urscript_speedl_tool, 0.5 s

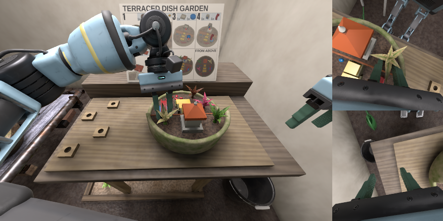R 367 230 178, 2 100 0, -100 2 -3, 62. L -6 248 223, 9 89 -45, -98 -1 -21, 25. Base. Head 9 46. Camera 378, 0 72 69, 100 0 0

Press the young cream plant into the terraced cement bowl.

speedl(in_tool([0.000, 0.000, 0.000, 0.00, 0.00, 0.00]), a=5) # right
rq_move(111) # right
speedl(in_tool([-0.012, 0.004, -0.073, 0.00, -0.02, 0.00]), a=5) # left
rq_move(197) # left
set_base([0.000, 0.000, 0.000])
set_head([0.00, 0.00])
